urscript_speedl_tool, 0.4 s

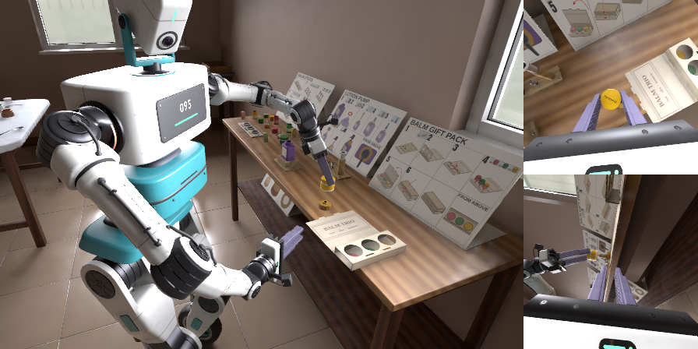R 117 628 808, 59 0 80, 0 100 0, 19. L 235 524 987, 41 91 3, 7 0 -100, 46. Base. Camera 628, 0 46 89, 100 -1 0

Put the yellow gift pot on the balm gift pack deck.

speedl(in_tool([0.000, 0.000, 0.000, 0.00, 0.00, 0.00]), a=5) # right
rq_move(217) # right
speedl(in_tool([0.118, 0.261, 0.053, -0.05, -0.01, 0.10]), a=5) # left
rq_move(191) # left
set_base([0.000, 0.000, 0.000])
